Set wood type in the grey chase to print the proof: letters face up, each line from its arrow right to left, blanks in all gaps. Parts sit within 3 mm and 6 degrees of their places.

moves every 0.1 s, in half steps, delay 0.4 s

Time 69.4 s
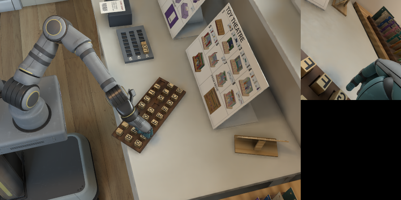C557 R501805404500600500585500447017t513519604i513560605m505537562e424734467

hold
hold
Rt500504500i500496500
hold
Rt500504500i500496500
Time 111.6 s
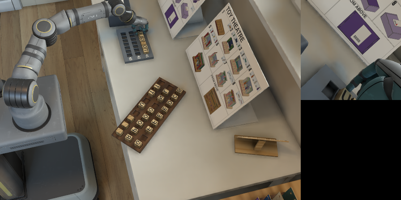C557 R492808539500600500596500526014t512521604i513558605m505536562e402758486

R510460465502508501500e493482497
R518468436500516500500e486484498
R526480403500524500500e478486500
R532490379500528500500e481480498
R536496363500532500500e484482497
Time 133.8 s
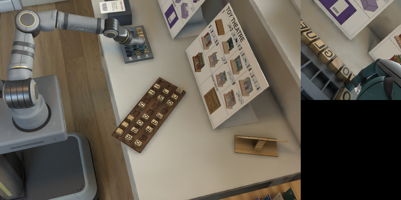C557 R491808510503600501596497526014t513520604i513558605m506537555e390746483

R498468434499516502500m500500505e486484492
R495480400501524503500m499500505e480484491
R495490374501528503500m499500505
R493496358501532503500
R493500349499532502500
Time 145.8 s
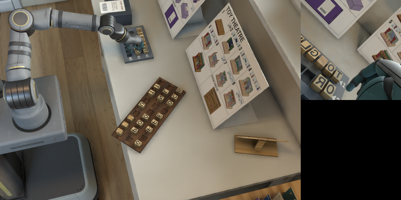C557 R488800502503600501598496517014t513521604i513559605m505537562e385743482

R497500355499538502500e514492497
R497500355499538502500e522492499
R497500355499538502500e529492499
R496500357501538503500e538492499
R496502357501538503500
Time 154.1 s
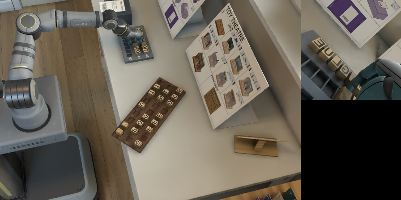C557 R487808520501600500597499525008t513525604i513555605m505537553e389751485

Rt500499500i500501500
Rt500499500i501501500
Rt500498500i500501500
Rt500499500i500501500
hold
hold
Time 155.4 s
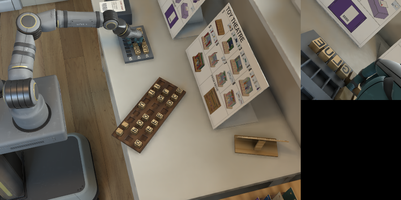C557 R487808520500600501597500525014t513521604i513558605m505538552e389750485

hold
Ri501503501
hold
hold
R503488499
R503478499
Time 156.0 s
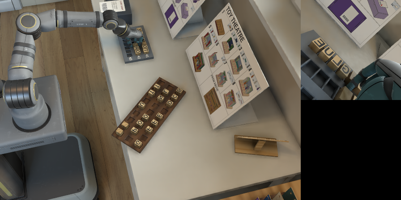C557 R487808520500600501597500525015t513521604i513559605m505538552e389750485

R503464497i499503500e499494497
R505458489500502500500t500499500i499500500m500499502
R513460469500510500500t500498500i499498500m500499505
R522468442500520500500i499498500
R534480415500530500500i499499500m500500505
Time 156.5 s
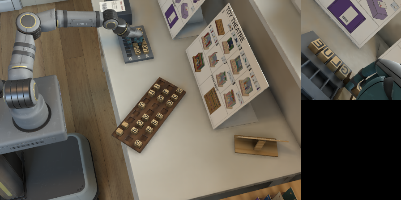C557 R487807520500600501597500525016t513521604i514560605m505538552e389750484

R544490392500536500500m500500505e517500501
R546496381499538502500m500500502e523504501
R550498373499540502500m500500502e530506502
R550498371500542500500m500500502e537506500
R550500371500542500500e541508500
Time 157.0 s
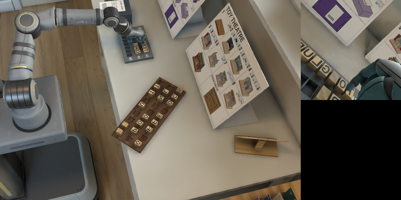C557 R490800513500600501599500517017t512519604i513560605m505537557e390748484

R550500371498542499500e546510498
R550500371498542499500m500500501e554510497
R550500371498540499500e560510493
R550500371500540500500e565512491
R550504371500540500500
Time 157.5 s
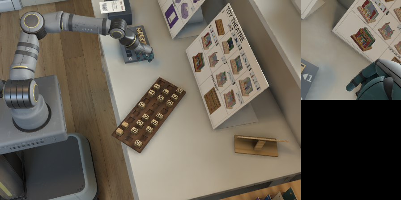C557 R500800490500600501600500490017t512519604i513560605m505536562e396748484

R549508375500540500500
R541514398498536499500
R530518426500528500500
R516516457500518500500
hold
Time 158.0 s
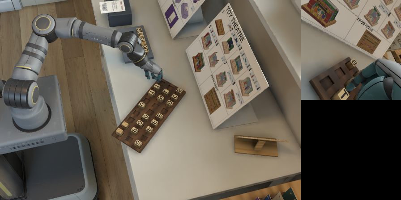C557 R510800465500600500593500463017t512519604i513560605m505536562e407750483

hold
R502500496
hold
hold
R508506492500502500500
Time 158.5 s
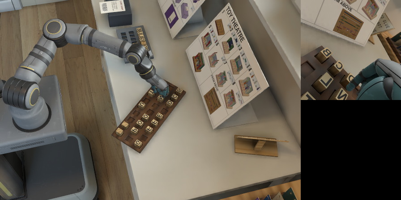C557 R516803451500600500585500447017t512519604i513560605m505536562e416753480

R511514489
R512520488
R508520492
R504516495
R503512499
hold
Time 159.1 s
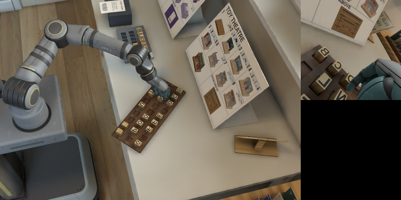C557 R517804450500600500584500446017t512519604i513560605m505536562e417753480

hold
R501502498
hold
hold
hold
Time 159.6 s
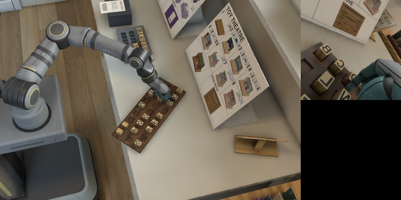C557 R517807449500600500584500446017t512519604i513560605m505536562e418755480

Rt500502500i500497500
Rt500504500i500495500
Ri500495500
Rt500504501i500494500
Rt500503500i500494500
Rt501500500i500498500
Rt501505498i501495498m500500499
Rt501509498i502492497m500500497
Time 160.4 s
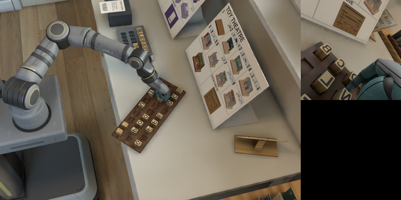C557 R517807449500600500584500446012t513522604i513556605m505536562e418755480

R500498500t501511497i502490497
R500490500t500511497m500500497e499506502
R500478500t500511497i501490497m500500497
R499462502
R497450507498498499500m500500497
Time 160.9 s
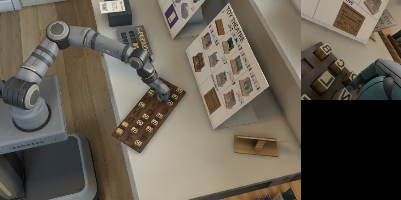C557 R517807449500600500584500446010t513522604i513553605m505537561e418755480

R487454531496490498500
R475464559494480498500
R462480595491470496500m500500498e432496523
R452490619490462493500e419504526
R445496633490460493500e411510525
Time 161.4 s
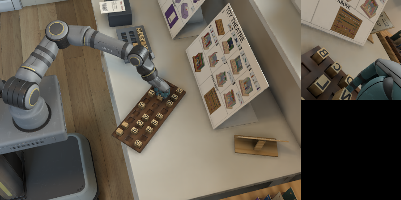C557 R517803450500600500584500447009t512523604i513553605m505537557e417754480

R441498638490458493500t501510498m500501498e411510521
R440500640490458493500e418512515
R440500640488456493500e422512510
R440500640488456493500e430516507
R440500640490456493500e438514504
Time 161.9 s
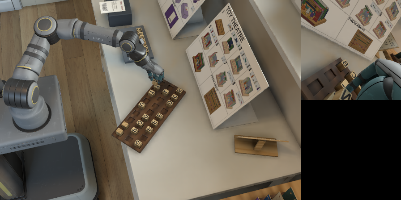C557 R510798467504600495593495464009t512523604i513553605m506537554e405753484

R442500641490458493500e447516501
R442502641490458493500e456516501
R440504640490458493500e465516500
R442508636489458495500e472516499
R452512612491462496500e480518500
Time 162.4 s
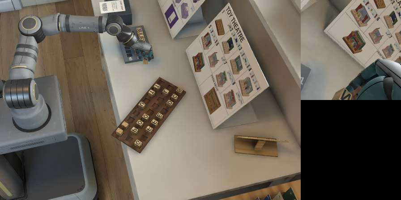C557 R500798492510599489599488490010t512523604i513553605m506538553e390756486

R466514581493470497500e487514501
R480510546e492504499
R491506520498490499500e496504500
Re498500499
hold
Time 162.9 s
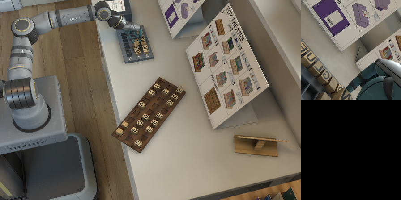C557 R487799521519597485596484521010t512523604i513553605m506538553e383759486

hold
Rt502511497
R501502498501500498500
R503510499502502494500
R503520497503506493500
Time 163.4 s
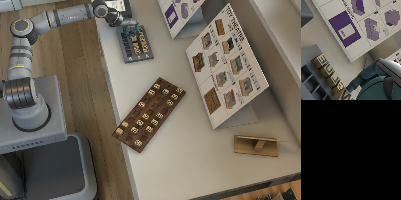C557 R485801527521597485594484530010t512523604i513553605m506538553e382760486

R503524497
R503522497
R498518499
R496514500502500501500
R499512497509500510500
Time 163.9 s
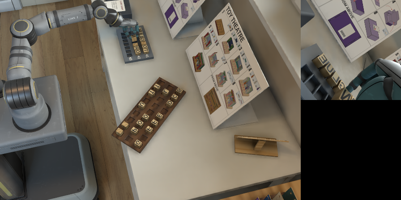C557 R485802527523596486594482529009t513523604i513553605m506538553e381761486

R507512494516500520500
R513514490522500531500
R513516490526500537500
R510512491521500528500
hold
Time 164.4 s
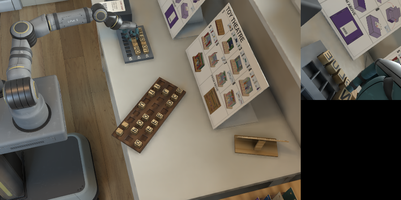C557 R485806527523596487594481527009t513523604i513553605m506538553e381763486

hold
R503502499503500503500
hold
hold
Rt501508498i501492498
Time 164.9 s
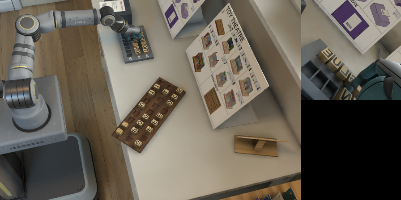C557 R486808526505600500597495525009t513523604i513553605m506538553e388754486

Rt500503499i500497499
Rt500499500i500501500
Rt500499500i500502500
Rt500499500i500502500
Rt500498500i500502500
Rt500497500i500502500
hold
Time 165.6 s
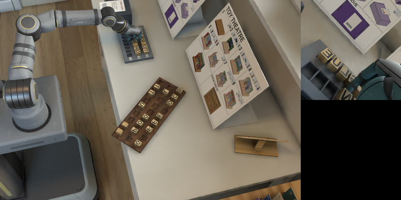C557 R486808526503600501597497525011t513522604i513554605m506538553e388753485

hold
Rt501497500
Ri500502500
hold
hold
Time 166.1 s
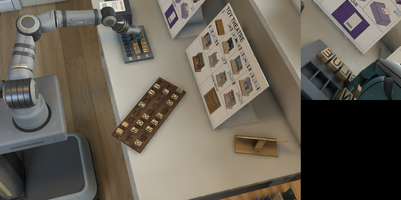C557 R486808526503600501597497525014t512521604i513556605m506538553e388753485

Rt500499501i500503501
hold
R501498498
R501490498
R501480498
R502466496t500501500
R502458490t500502500m500499502
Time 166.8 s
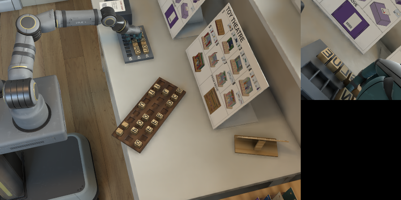C557 R486808526503600501597497525016t513519605i513557605m506538553e388753485

R506458466500508500500m500499506e491488496
R511466437500516500500m500499507
R514478406499524502500m500499506
R517488383499528502500m500500502
R519494369499530502500m500500502e492484494
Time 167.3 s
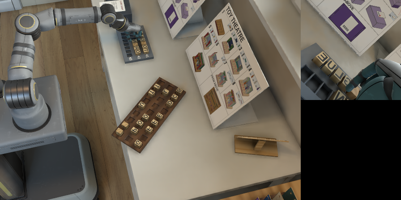C557 R486803525503600501597497525016t513519605i513558606m506537554e388751485

R520498361499532502500e496484494
R518500360499532502500m500500502e502488496
R519500358499532502500e510486496
R519500358499532502500e517488496
R521500359499534502500e523488497
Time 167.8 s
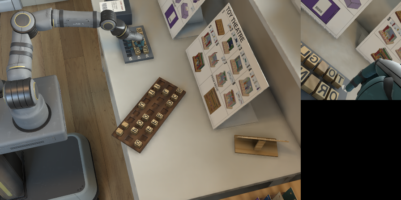C557 R489800508503600501599497511015t513520605i513559606m506536560e386748484

R521500359500534500500e530488495
R521498359500534500500e536488496
R519500358499532502500e544490495
R519500358499532502500e551490493
R519500358499532502500e558492492
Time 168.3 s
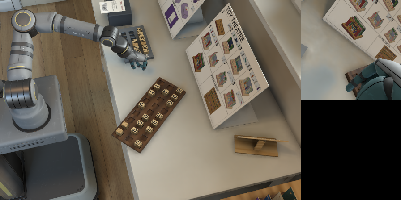C557 R493800478502600500599498487015t513520605i513559606m506536562e388745483

R521500359499532502500e564492488
R521504359499532502500e570492484
R519510364499532502500e573496481
R515516389500528500500e564502484
R511518418500522500500e548508490
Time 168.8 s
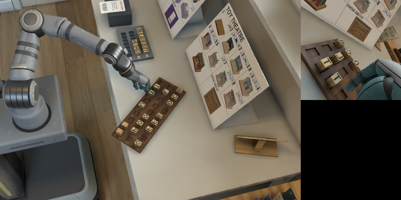C557 R497800454501600500595499468015t513520605i513559606m506536562e397743482

R507514453500514500500
R504508476
hold
hold
hold
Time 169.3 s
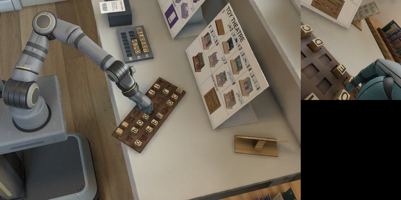C557 R501802429500600500586500449015t513520605i513559606m506536562e409742479

hold
R506508496500498500500t500499500i500501500
R512516492500496500500
R513520490
R509520493
R505516498500498500500
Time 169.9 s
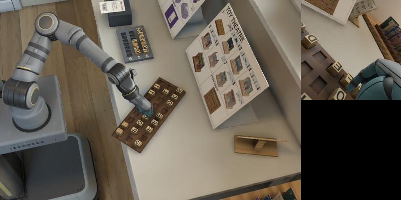C557 R501803427500600500585500447015t513520605i513559606m506536562e411743478

R503512499
hold
R501504498
hold
hold
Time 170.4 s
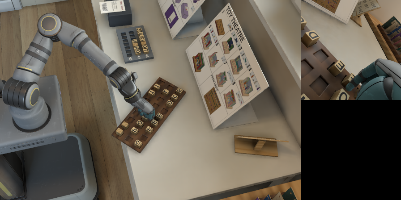C557 R503807426500600500586500449016t513519605i513560606m506536562e414742477

hold
Rt500506500i500493500
hold
Rt500506499i500492499
Rt499502499
Rt500506498i501493498
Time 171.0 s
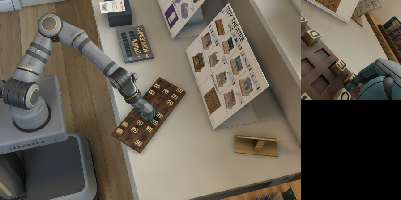C557 R503807426500600500586500449016t513519605i513559606m506536562e414743477

Rt500510497i501490497m500500498
Rt501513497i502488496m500500497
hold
R500494500m500500497
R500484500m500500497
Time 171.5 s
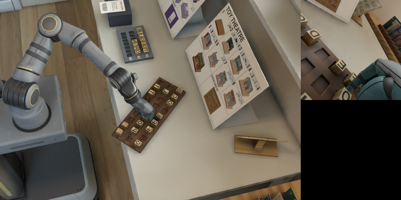C557 R503807426500600500586500449009t513523604i513553606m506536562e414743477

R500470500
R501454503m500500497
R498452521498496499500
R492460549496488498500
R486474583494480498500m500501498e440508522
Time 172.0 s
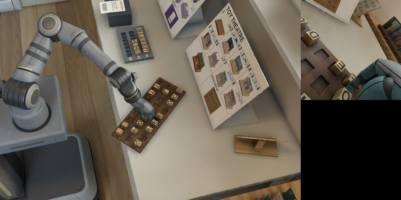C557 R503806426500600500586500449009t513523605i513553605m506536557e414742477

R480486613493474495500e423518528
R476494633493470495500e414524529
R473498645492468494500e413530526
R473498649492468494500
R473500649492468494500
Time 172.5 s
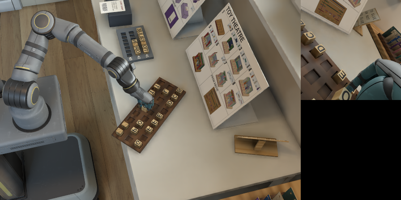C557 R501799434501600498589498455009t513523605i513553605m506537554e408741479

R473500649492468494500
R473500649492468494500e440530507
R473500651491468496500e449534507
R473500651491466496500e456534505
R473500651493466497500e470532505
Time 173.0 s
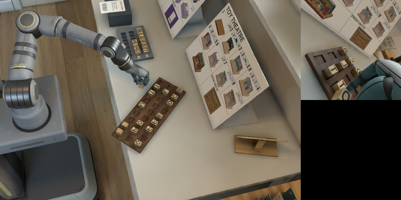C557 R496798462506600493596492475009t513523605i513553605m506537554e392747483

R471500649493466495500
R473500649493468495500
R471502649492468494500
R474504648492468494500e502528505
R473506649492468494500e512532507
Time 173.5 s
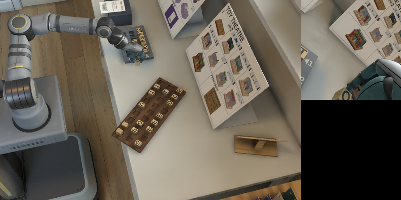C557 R491798492512599488599488497009t513523605i513553605m506537554e382753485

R477510631493470495500e517530507
R480514602495474496500
R488514564496480498500t502512497m500501499
R494508534
R498504514
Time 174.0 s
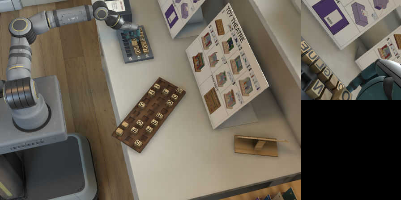C557 R485799521518597485597484519009t513523605i513553605m506537554e381759486

hold
hold
hold
R501508498502496494500
R502518496502494490500
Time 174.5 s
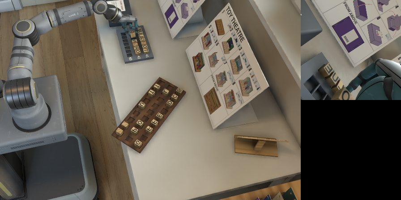C557 R483801532521597485594484529010t513523605i513553605m506538553e383761486

R502524494
R502522494501496494500
R499516497
R496514500500500500500
R498512499507500509500
R504512495515500522500
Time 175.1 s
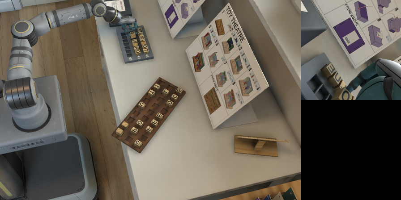C557 R483803532525596487593480532010t513523605i513553605m506538553e381763486

R511514489523500534500
R514514488526500537500e547446496
R510512491521500528500e536462496
R507506494
hold
